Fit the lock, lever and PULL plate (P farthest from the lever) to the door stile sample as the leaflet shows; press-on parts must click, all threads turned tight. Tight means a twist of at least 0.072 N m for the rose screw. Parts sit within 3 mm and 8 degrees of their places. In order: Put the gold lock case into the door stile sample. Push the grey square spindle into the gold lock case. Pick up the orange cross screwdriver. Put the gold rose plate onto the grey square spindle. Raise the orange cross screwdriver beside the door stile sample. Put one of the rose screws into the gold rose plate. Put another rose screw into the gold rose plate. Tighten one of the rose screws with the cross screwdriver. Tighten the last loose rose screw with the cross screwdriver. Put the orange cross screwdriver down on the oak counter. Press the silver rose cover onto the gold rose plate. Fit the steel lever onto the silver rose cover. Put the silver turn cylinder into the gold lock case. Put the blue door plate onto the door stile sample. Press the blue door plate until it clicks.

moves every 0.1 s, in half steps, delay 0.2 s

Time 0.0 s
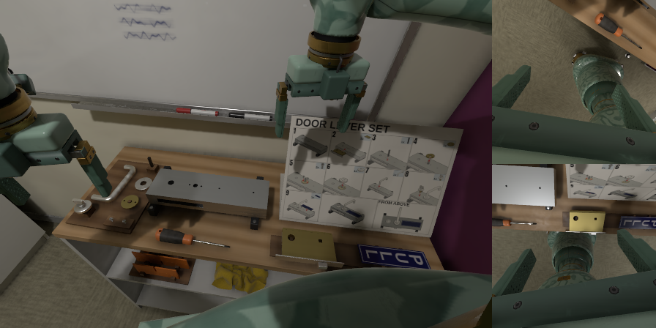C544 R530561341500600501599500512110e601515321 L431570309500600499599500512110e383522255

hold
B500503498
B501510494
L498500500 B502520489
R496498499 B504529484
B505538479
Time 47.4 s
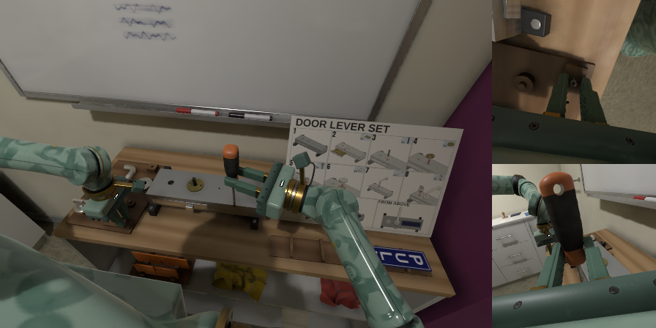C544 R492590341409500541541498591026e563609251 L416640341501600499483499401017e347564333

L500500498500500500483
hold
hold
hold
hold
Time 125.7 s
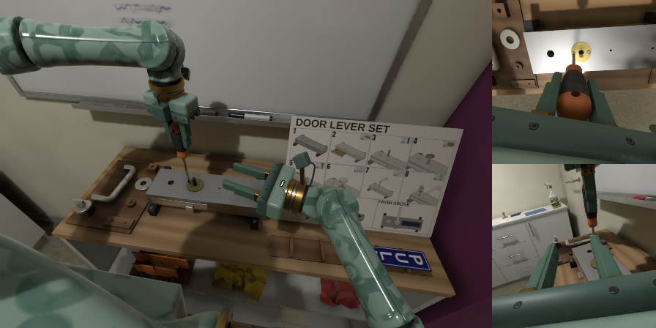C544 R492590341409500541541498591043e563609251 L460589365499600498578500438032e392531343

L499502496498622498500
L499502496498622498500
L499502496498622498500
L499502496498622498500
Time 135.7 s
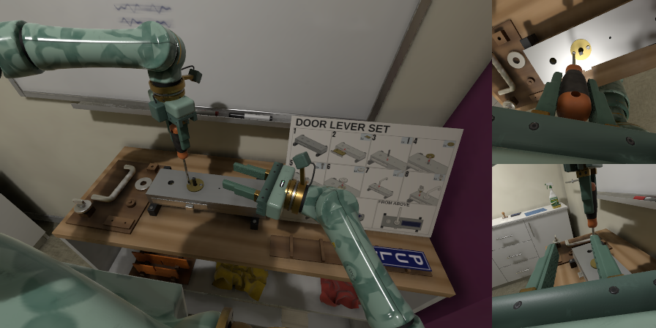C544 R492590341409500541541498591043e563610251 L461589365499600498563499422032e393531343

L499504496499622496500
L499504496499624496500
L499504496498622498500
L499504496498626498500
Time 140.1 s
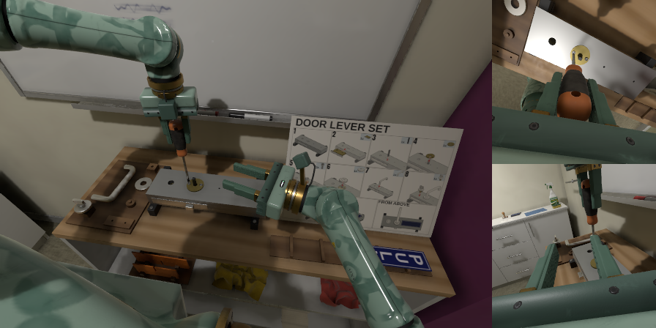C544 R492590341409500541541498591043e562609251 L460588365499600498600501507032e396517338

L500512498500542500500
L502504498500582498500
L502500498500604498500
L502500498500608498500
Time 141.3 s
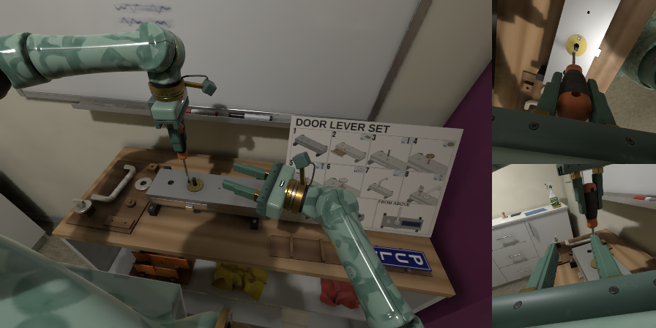C544 R492590341409500541541498591043e562609251 L461590364499600499487498401032e392536344

L499500496498564498500
hold
hold
hold
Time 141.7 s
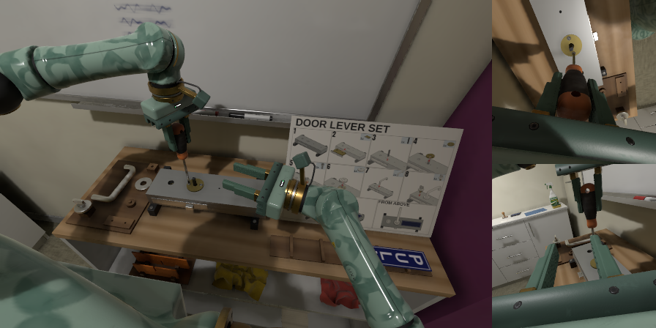C544 R492590341409500541541498591043e562609251 L460590364499600499435499424032e392543345

hold
L500502498498506498500
L499502496498536498500
L499502496498566498500
L499502496497582497500
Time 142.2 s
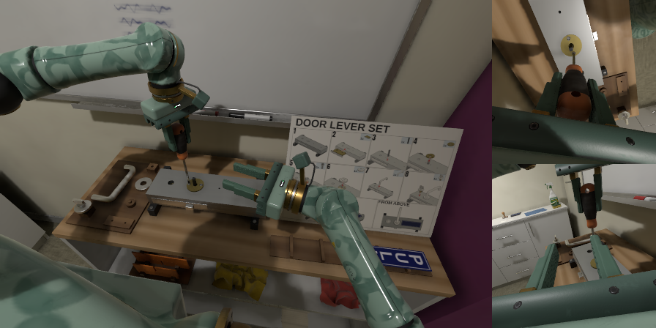C544 R492590341409500541541498591043e562609251 L460590364500600499432499427032e391544345

L498502498497580497500
L498502498497552497500
L500502498498520500500
L501502496
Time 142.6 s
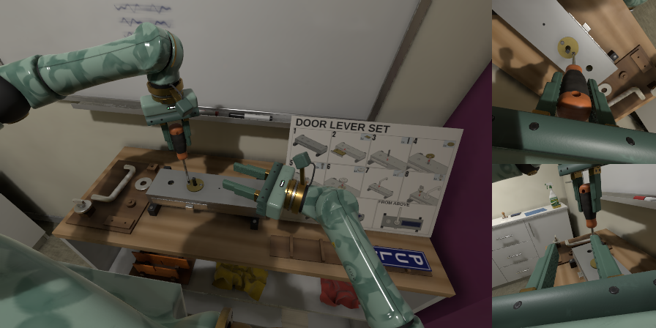C544 R492590341409500541541498591043e562609251 L460590364500600499405499469032e392548346

hold
hold
hold
L498502498496506499500
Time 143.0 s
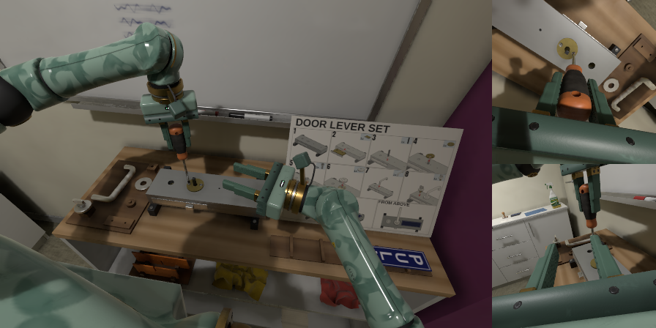C544 R492590341409500541541498591043e562609251 L460590364500600499403499477032e392549346

L498502498496540499500
L498502498497578497500
L497502497498598498500
L497502497498598498500
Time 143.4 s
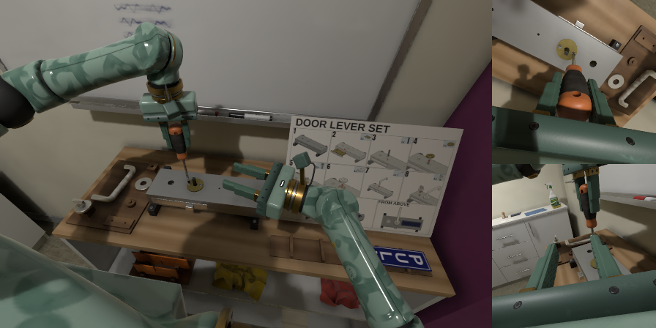C544 R492590341409500541541498591043e562609251 L460590364499600498400499496032e392550346

L498502498498562498500
hold
L500502498498506500500
hold
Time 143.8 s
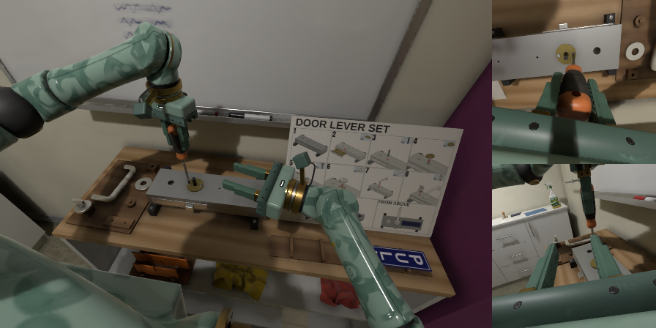C544 R492590341409500541541498591043e562609251 L459589364500600499413500548032e393556346

hold
hold
L498502498498506500500
L498502498498534500500e500506500
L498502500496560499500e498502500
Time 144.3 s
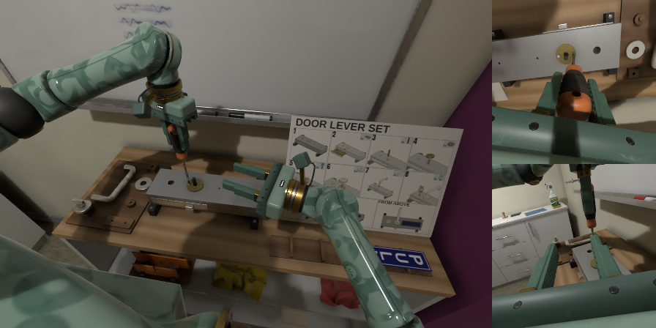C544 R492590341409500541541498591043e562609251 L459589364499600499413500550032e394556346

L498502500496550499500
L498502498498522500500
hold
hold
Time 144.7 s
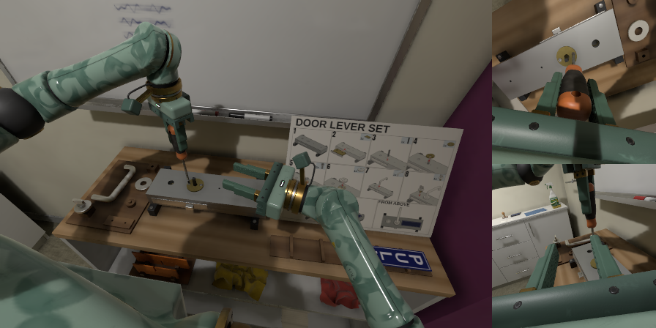C544 R492590341409500541541498591043e562609251 L459589364500600498432501573032e393556346

L500490498498498500500
L501478496498492500500
L505476487498476500500
L511484476500456502500
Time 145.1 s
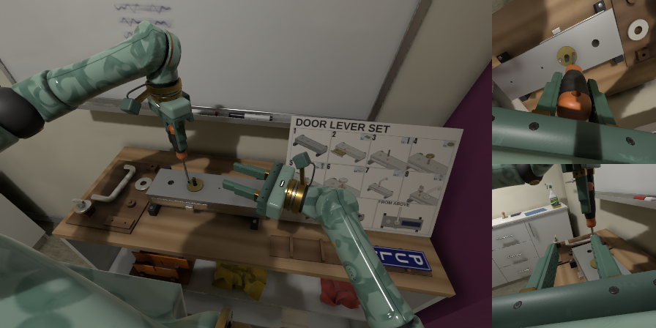C544 R492590341409500541541498591043e562609251 L459588364500600498430501572032e393554346

L522486466500432502500
L532486456500412500500
L543490452500398500500
L552496456500394498500
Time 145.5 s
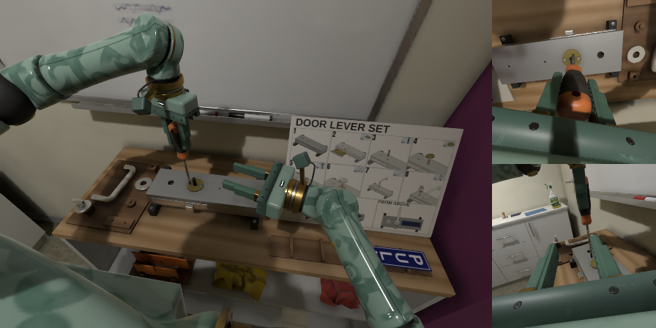C544 R492590341409500541541498591043e562609251 L463585358500600498409501541032e394548346

L560498460500392498500
L564500460502390498500
L564500460502392498500
L563500462503396497500
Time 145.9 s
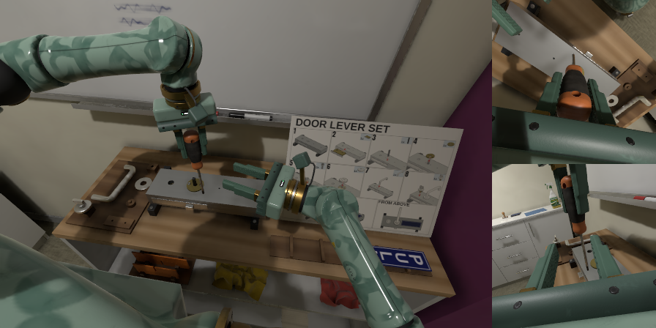C544 R492590341409500541541498591043e562609251 L474584349501600499406501466032e400537344

L560500466501412496500
L556500467500432498500
L551500472500462498500
L541498480
